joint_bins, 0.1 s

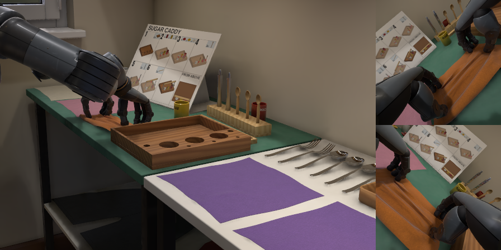R joints 45 61 -72 126 25 -61 69, 505 -78 817, 1 1 -100, 94 33 1, 29, tips 17 24 123, 25 68 125, 6 72 125, -14 68 121. L joints 53 64 -86 135 18 -75 97, 458 91 816, 0 -1 -100, -100 2 0, 42, tips 17 -19 123, 26 -77 124, 6 -76 124, -15 -73 121. Torso joints 600. Base. Camera -118 -1432 1264, 50 82 -29, 86 -51 2

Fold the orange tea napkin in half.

128 127 128 127 128 128 128 97 128 126 128 128 129 128 128 129 128 128 129 128 128 128 128 127 128 129 128 142 128 131 128 128 126 128 128 125 128 128 127 128 128 128 128 128
